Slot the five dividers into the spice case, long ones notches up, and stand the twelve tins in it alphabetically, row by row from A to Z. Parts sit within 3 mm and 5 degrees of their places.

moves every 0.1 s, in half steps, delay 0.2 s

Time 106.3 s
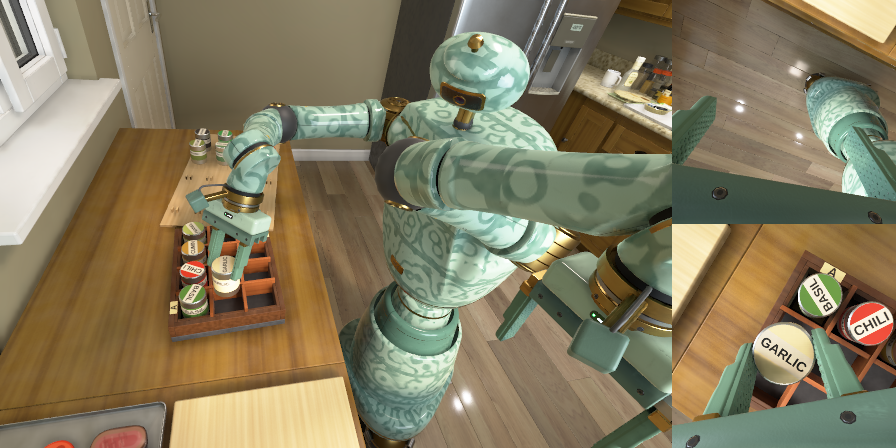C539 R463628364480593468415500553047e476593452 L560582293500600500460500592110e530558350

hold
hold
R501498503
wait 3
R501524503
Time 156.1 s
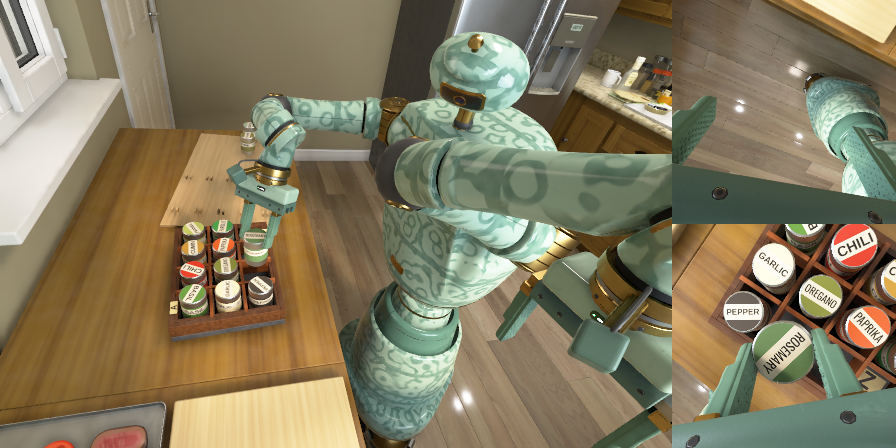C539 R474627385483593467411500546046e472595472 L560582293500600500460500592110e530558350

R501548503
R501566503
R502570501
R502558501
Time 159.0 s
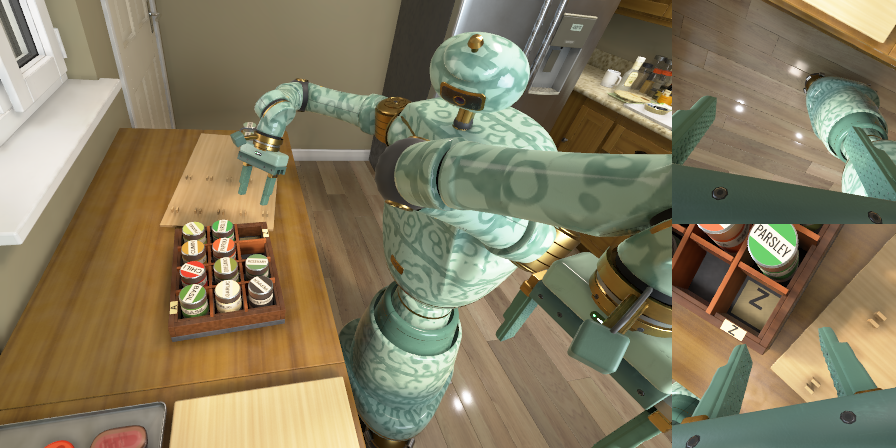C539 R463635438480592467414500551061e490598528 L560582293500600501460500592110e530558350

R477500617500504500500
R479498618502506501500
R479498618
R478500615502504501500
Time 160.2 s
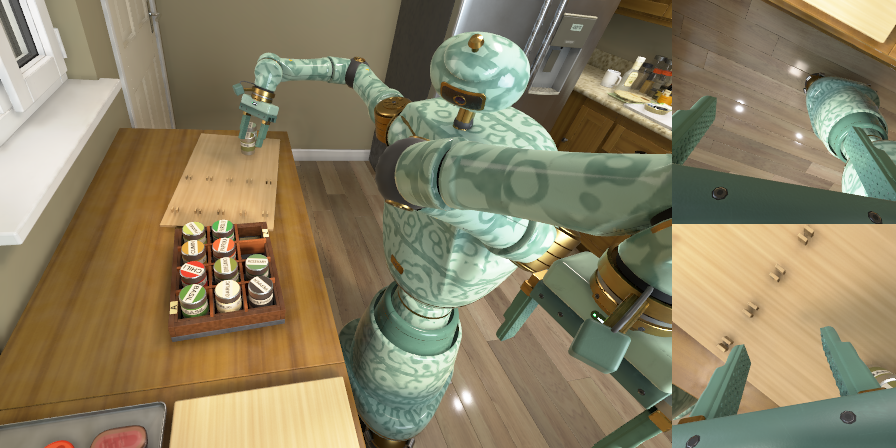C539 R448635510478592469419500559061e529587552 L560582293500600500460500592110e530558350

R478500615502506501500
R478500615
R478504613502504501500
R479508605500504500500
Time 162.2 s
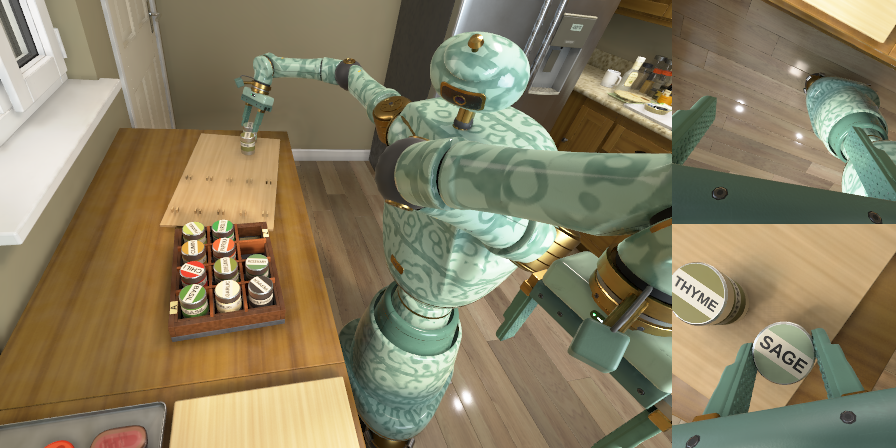C539 R439648554476593471422500563047e521589550 L560582293500600500460500592110e530558350

R500498500500500500490
hold
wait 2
R502474501
R503448499
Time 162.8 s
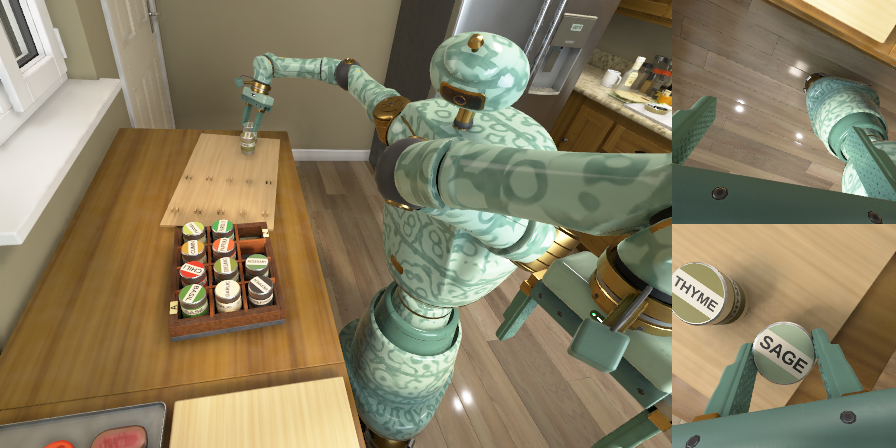C539 R439648554477593471422500563047e521589550 L560582293500600500460500592110e530558350

R503416499e504498501
R503400491
R508414458
R514442422500498500500
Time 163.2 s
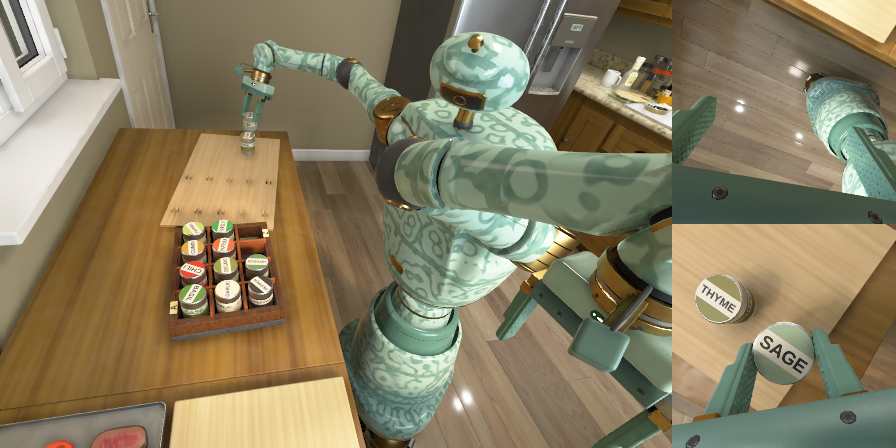C539 R439633553476593471422500563047e522588550 L560582293500600500460500592110e530558350

R518470398500496500500
R521488389498494499500
R522498385e515504505
R523498383498496499500
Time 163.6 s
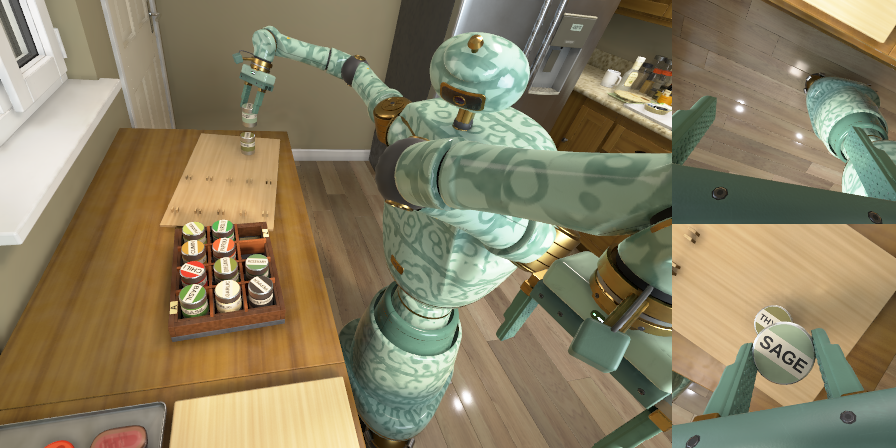C539 R443625535477593471421499561047e527586552 L560582293500600500460500592110e530558350

R523498383498496499500
R523500383498494499500
R521500382
R521500382498496499500
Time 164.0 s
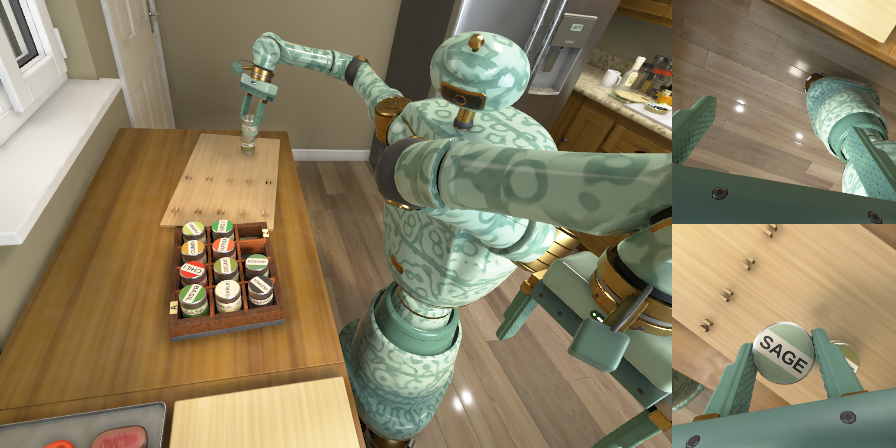C539 R447625511478593471419499559047e527587552 L560582293500600500460500592110e530558350

R523500383498496499500
R523500383498494499500
R522500385498494499500
R522498385
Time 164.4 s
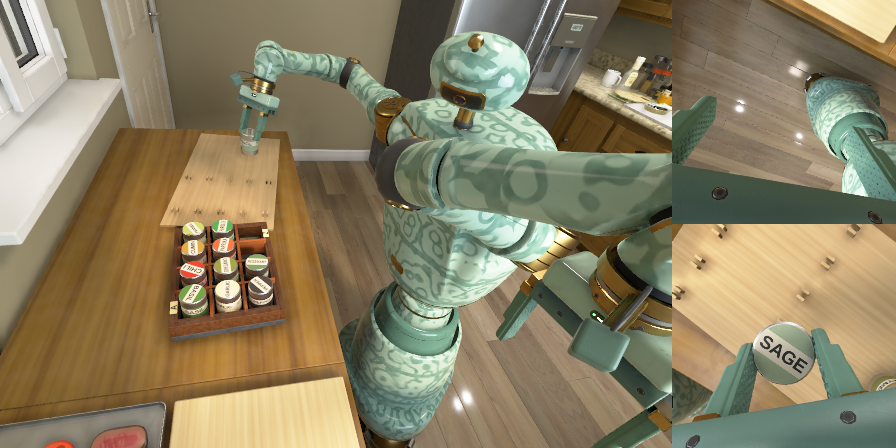C539 R452625488479593470418500557047e519589549 L560582293500600500460500592110e530558350

R522498385498496499500
R522498385498496499500
R522500385500494500500e422516444
R523498388e423514436
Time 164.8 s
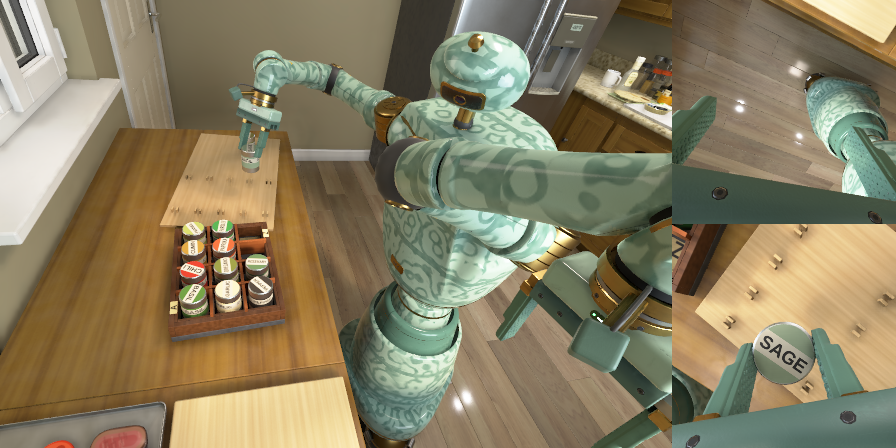C539 R456625464480593469416500555047e504594541 L560582293500600500460500592110e530558350

R523496388499496502500e425514428
R523500388498496499500e428514419
R522500387498496499500e432508407
R522498387498496499500e438504403
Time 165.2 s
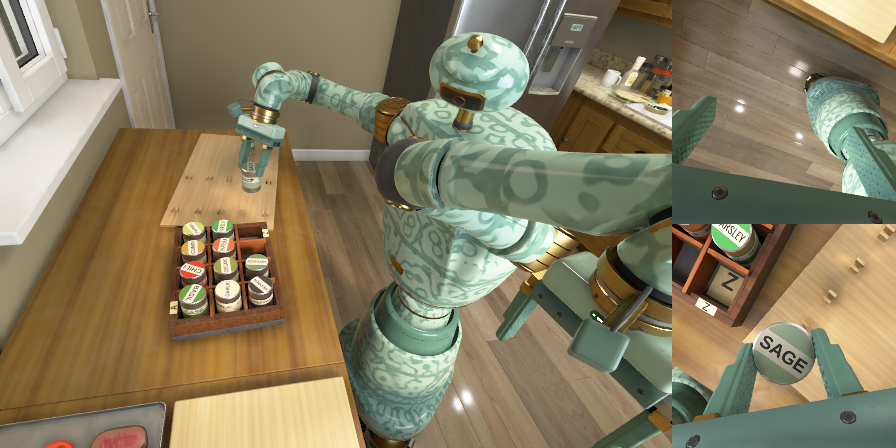C539 R461625440481593469415500552047e488596525 L560582293500600500460500592110e530558350

R522498385499496502500
R523498388499496502500
R523498389497496501500
R520500399498496499500
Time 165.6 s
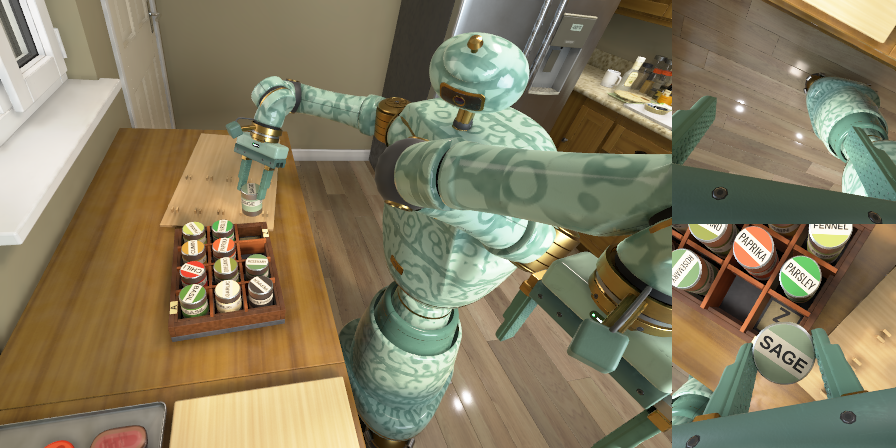C539 R466625417481593468413500550047e476597503 L560582293500600500460500592110e530558350

R515506425
R508512456499498502500
R504510482
hold
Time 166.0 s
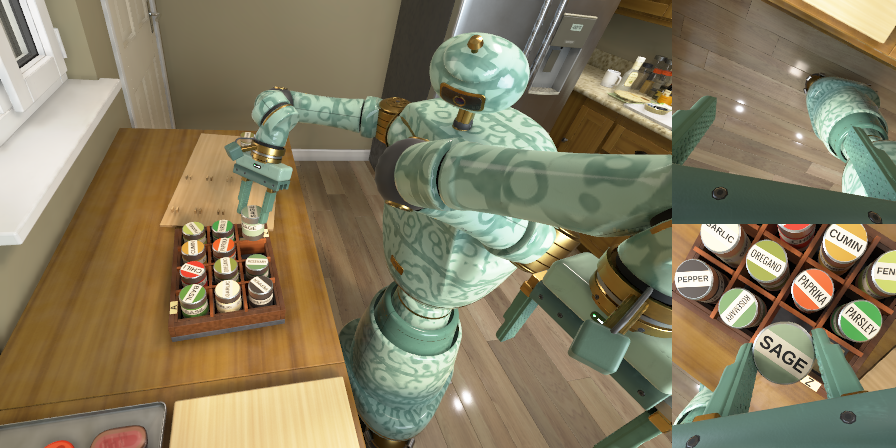C539 R469627400482593468412500548047e472597488 L560582293500600500460500592110e530558350

hold
hold
R500524500
R502550501
R501568503
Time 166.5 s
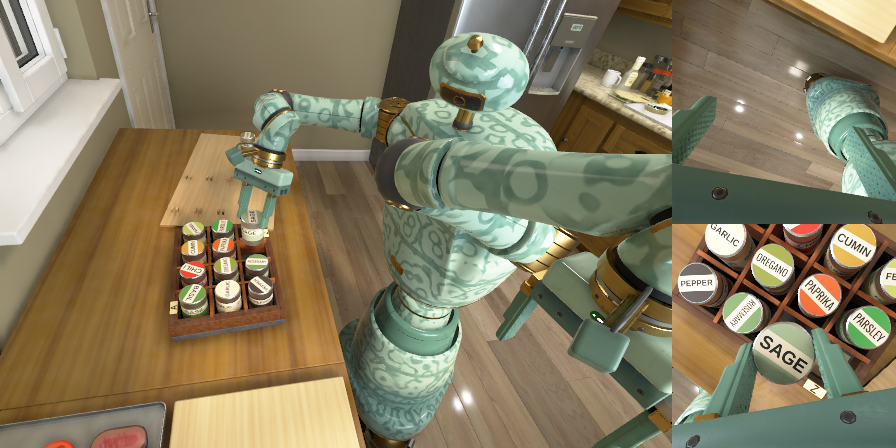C539 R469627400481593467412499548047e472598487 L560582293500600500460500592110e530558350

R501568503
R501558503
R502540501
R500522500
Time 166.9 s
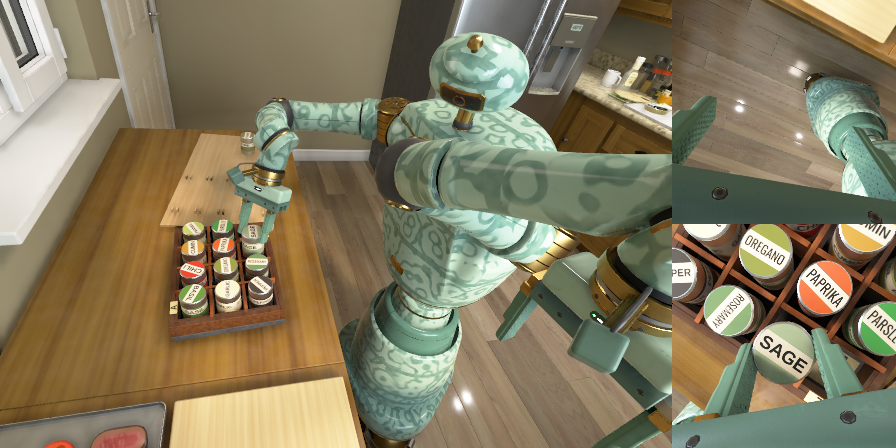C539 R469641400482593467412500548047e473606489 L560582293500600500460500592110e530558350

R502510501
R502504501
R502504501501500498511
hold
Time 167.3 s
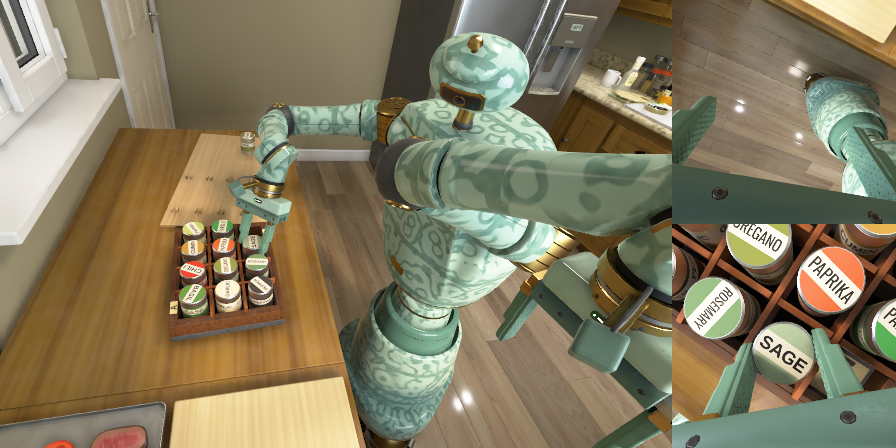C539 R469645400481593467412499548047e474608489 L560582293500600500460500592110e530558350

hold
hold
hold
R499476502
R498454506
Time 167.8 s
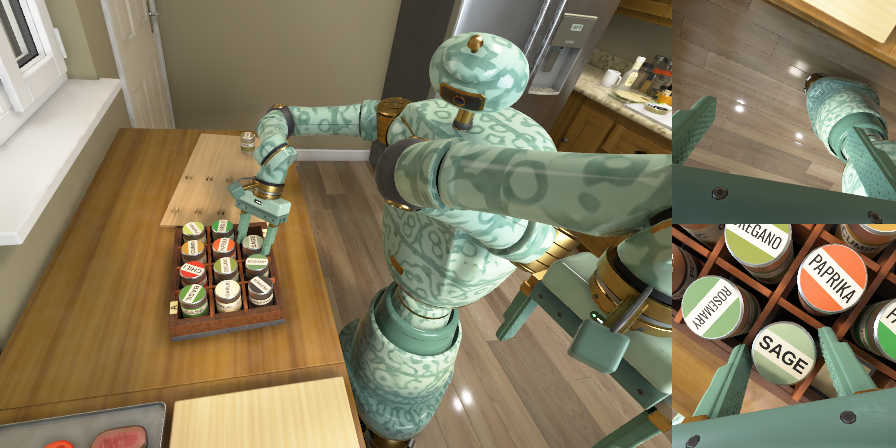C539 R469646400482593467412500548058e474608489 L560582293500600500460500592110e530558350

R495440532
R489442564
R482460591
R479482605
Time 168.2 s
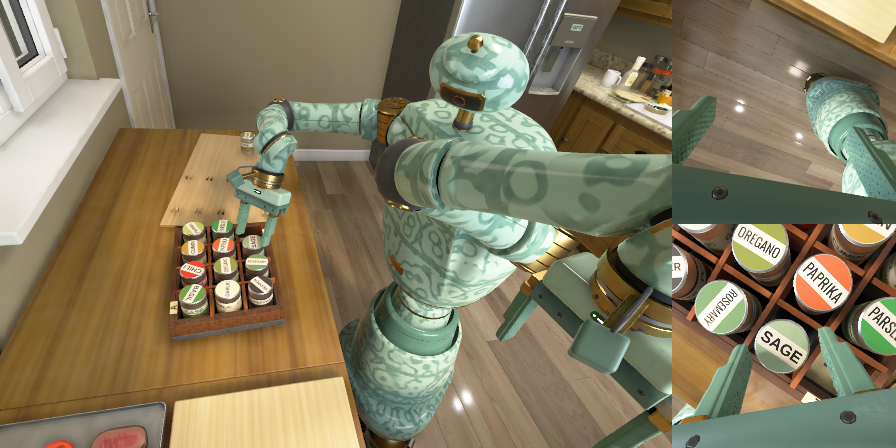C539 R468637404482593467412500548058e474602495 L560582293500600501460500592110e530558350

R479496611500498500500
R479498611
R479500611
R479500611500500500503
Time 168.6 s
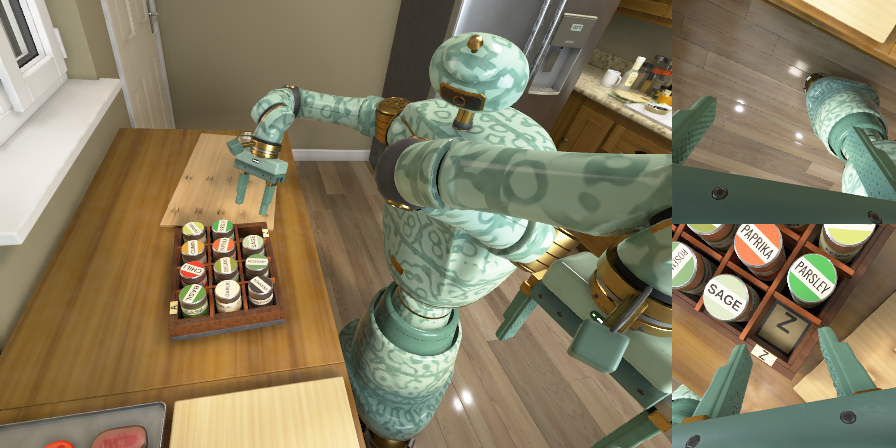C539 R464633425482593467412500547058e482600516 L560582293500600501460500592110e530558350

R477500611
R477500611
R479500611503500499500
R479498611
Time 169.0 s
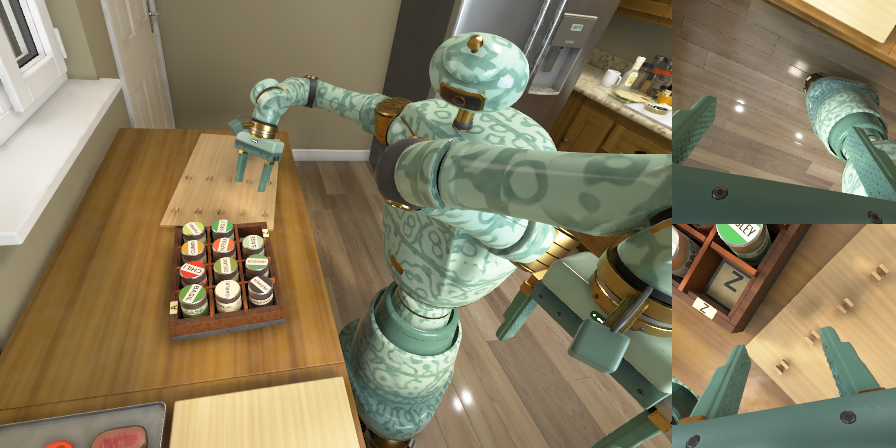C539 R459633448482592466412500547061e497597535 L560582293500600501460500592110e530558350

R480500609
R480500609
R480500609
R477498611
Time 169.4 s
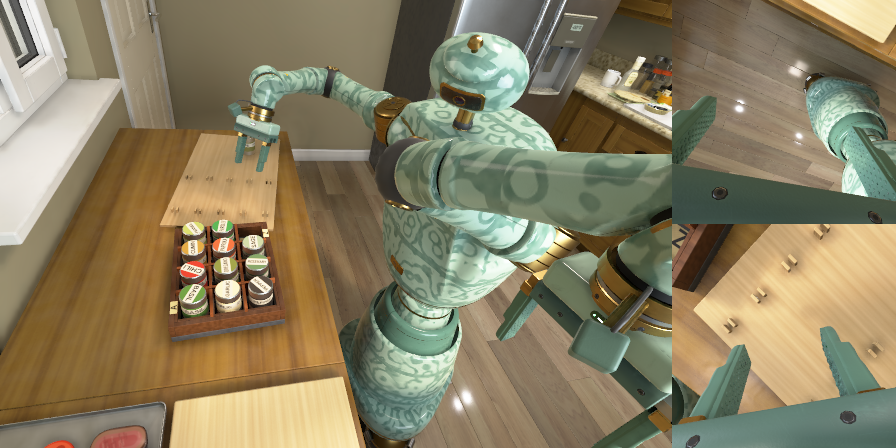C539 R454633471483593467412500547061e511592545 L560582293500600501460500592110e530558350

R477500611
R479500611
R480500609
R480498609
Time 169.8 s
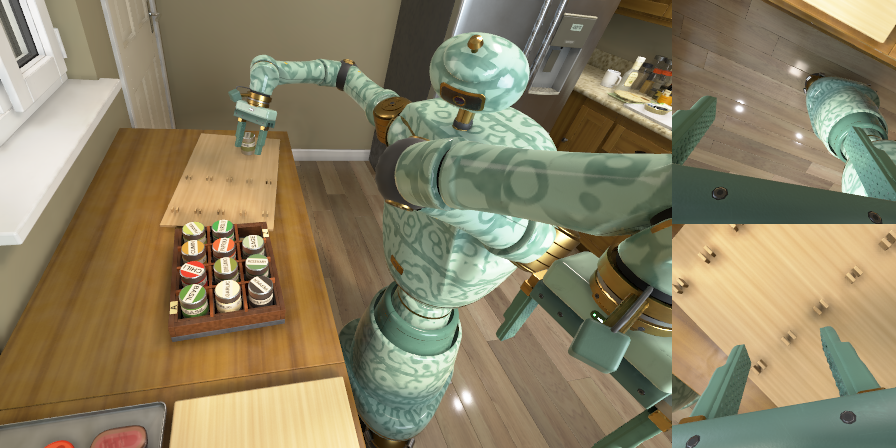C539 R449633494483593466412501547061e521588550 L560582293500600500460500592110e530558350

R480500609
R480502609502500501500
R479510605
R482520595
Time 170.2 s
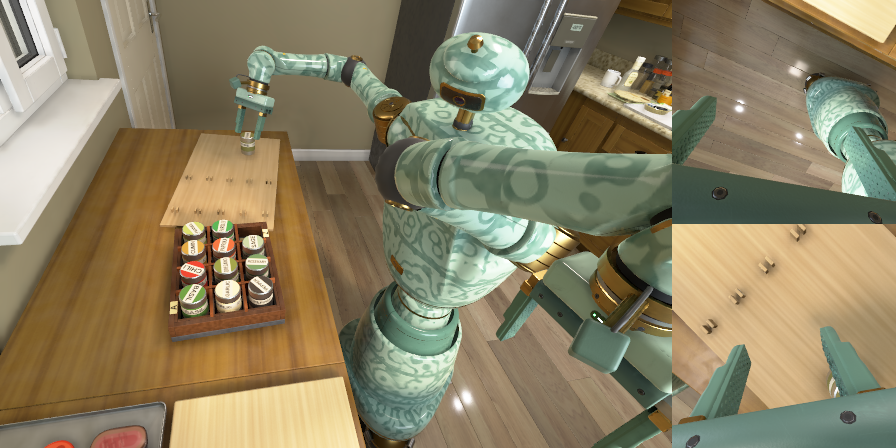C539 R445634516483592466412501547061e525586551 L560582293500600500460500592110e530558350

R489528564
R493530532
R497520509
hold
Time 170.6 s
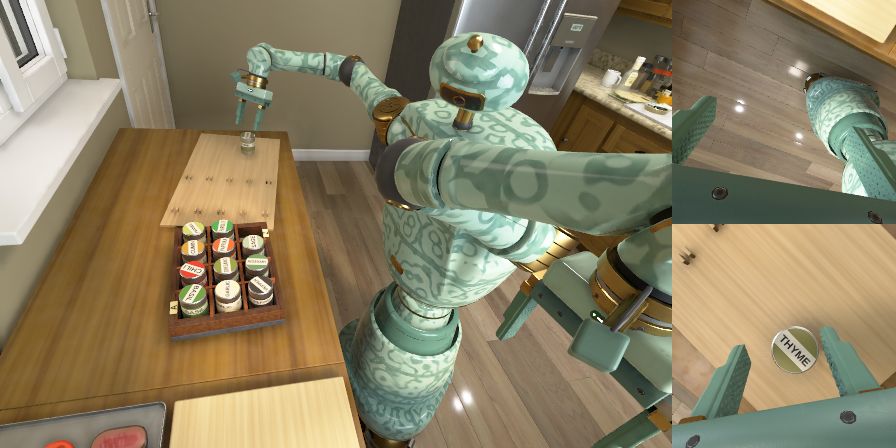C539 R441638533483592466411501546061e523587551 L560582293500600500460500592110e530558350

hold
hold
R503512499
R503528499
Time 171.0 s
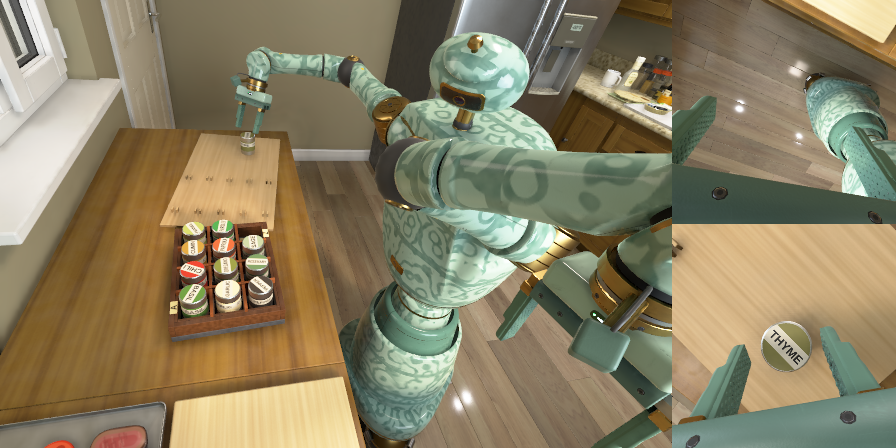C539 R441640534483593467412500547061e523587551 L560582293500600500460500592110e530558350

R500536500
R500536500
R502526501
R502514501500500500460
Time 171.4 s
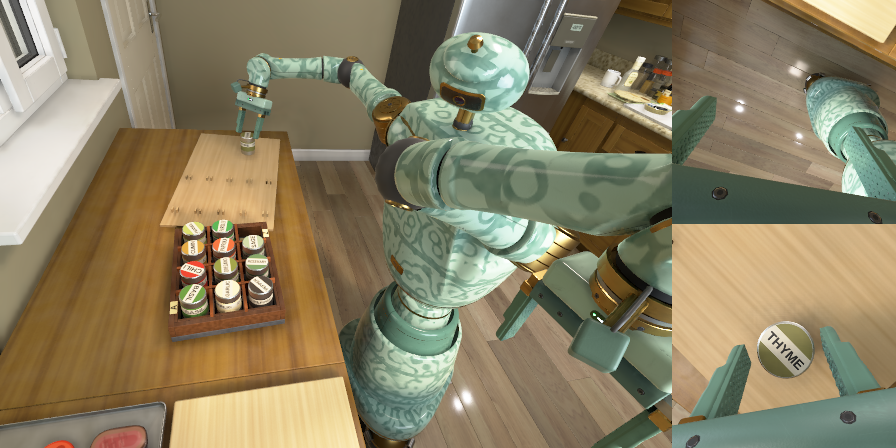C539 R441646534483593467412500547061e523587550 L560582293500600500460500592110e530558350

R502504501500500500460
R500500500500500500460
R500498500500500500490
R500498500500500500490
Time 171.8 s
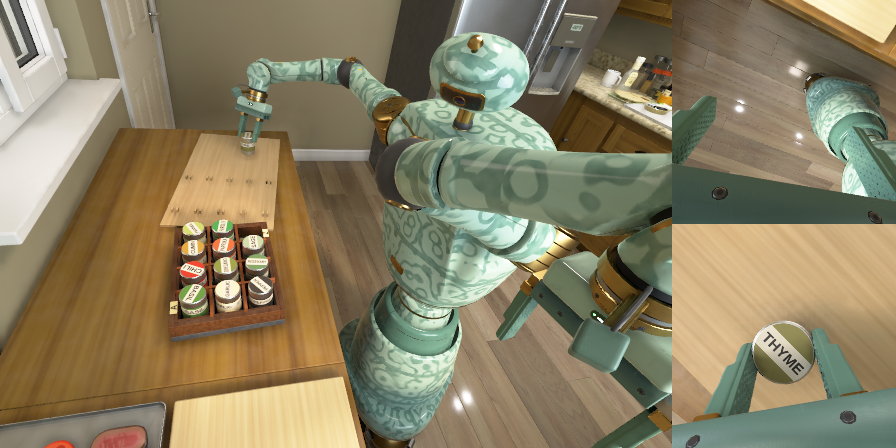C539 R441648534483593467412500547046e522588550 L560582293500600500460500592110e530558350

R500498500500500500490
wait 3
R503476499e508504503
R503450497
R505422487
R506410470500500500500
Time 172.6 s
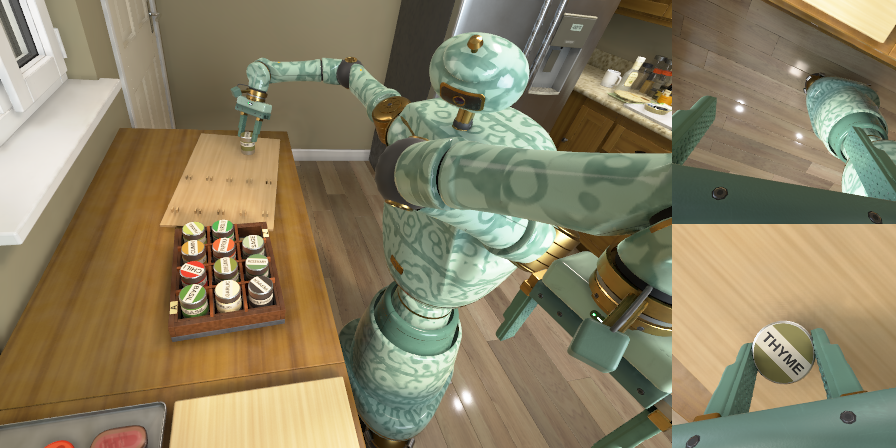C539 R441645533483593467412500547046e523588551 L560582293500600500460500592110e530558350

R511418443
R516440417
R520464399
R520480391
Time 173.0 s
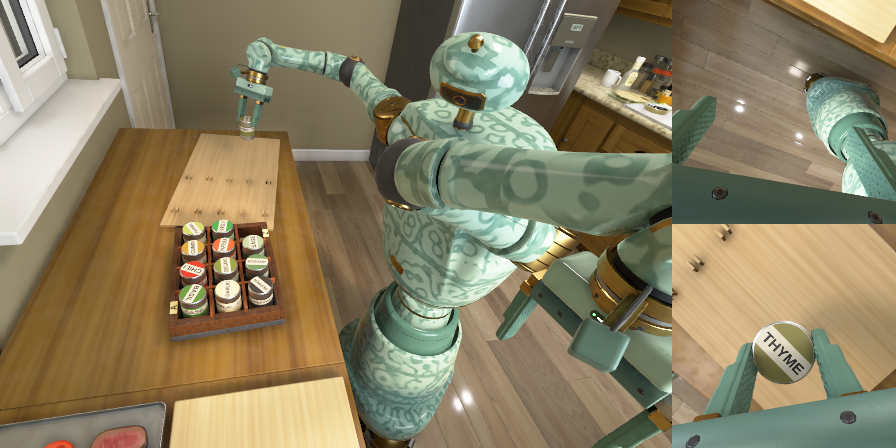C539 R443629525482593467412500547046e524586551 L560582293500600500460500592110e530558350

R522490387
R522496387
R521498389
R521498389
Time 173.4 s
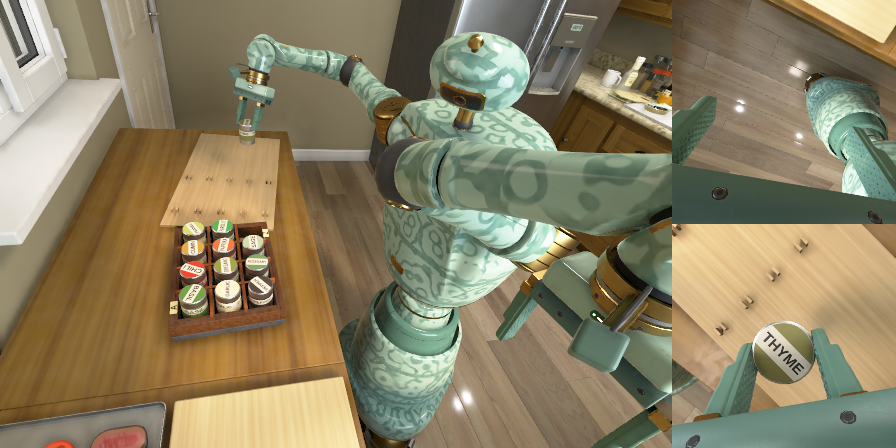C539 R447625503482593468412500547046e521587550 L560582293500600500460500592110e530558350

R523500388498498499500
R523500388
R521500389
R521498389e431522455
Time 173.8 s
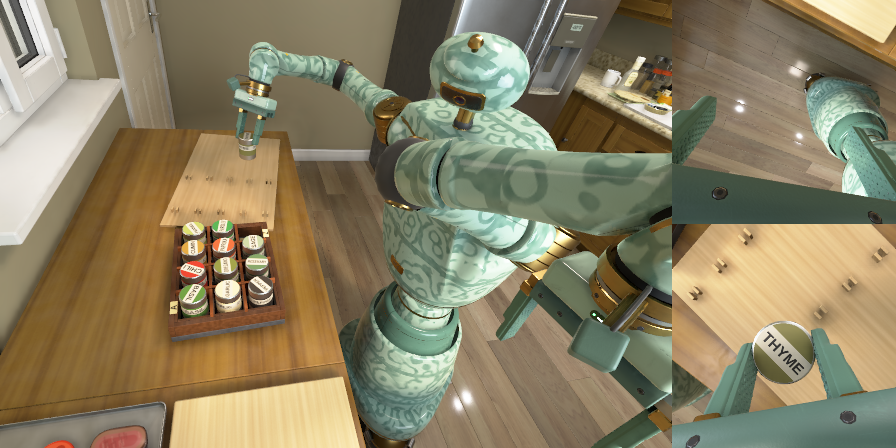C539 R452625480483593467411500546046e511592545 L560582293500600500460500592110e530558350

R521498389
R523498389
R525500390
R522498391
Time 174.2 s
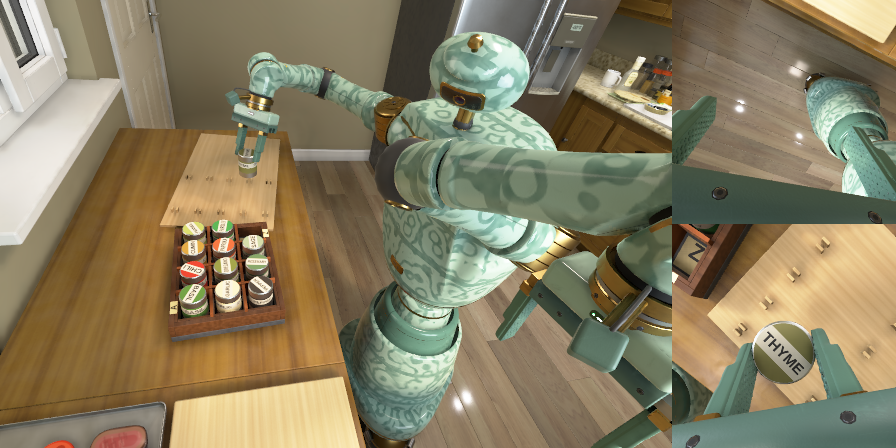C539 R456625457483593467411500546046e496596534 L560582293500600500460500592110e530558350

R521498389
R523498389
R521500393
R520500403
